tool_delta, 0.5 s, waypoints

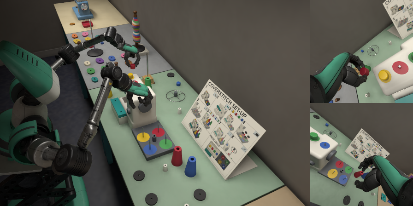R -69 684 829, 1 100 0, 91 -1 41, 37, tips 15 21 124, 24 73 126, 7 73 125, -10 41 65, -21 39 60. L -132 734 1249, -1 100 1, -91 -1 -41, 21, tips 15 -28 124, 23 -65 125, 6 -62 125, -10 -42 56, -22 -42 51. Base. Camera 1008, 0 63 77, 100 0 0

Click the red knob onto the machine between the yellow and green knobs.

R500500500t500500500i500500500m500500500r500500500l500500500 L591528477500501500485t502484495i499509498m500509496r500500501l500500500
